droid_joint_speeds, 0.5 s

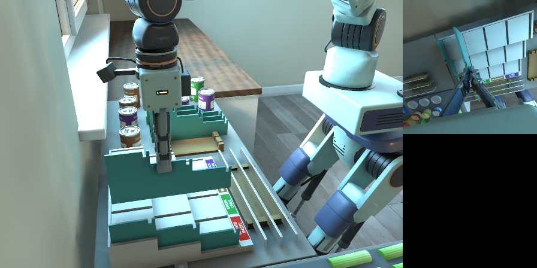R joints -38 47 -22 68 17 68 17, 582 268 957, 0 0 -100, 0 -100 0, 3. Torso joints 341. Base. Camera 635 792 1299, -20 -85 -48, -97 23 0

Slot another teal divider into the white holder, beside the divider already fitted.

[0.00, 0.02, 0.01, 0.00, 0.00, -0.02, 0.00, 1.00, 0.000, 0.000, 0.000, 0.000]
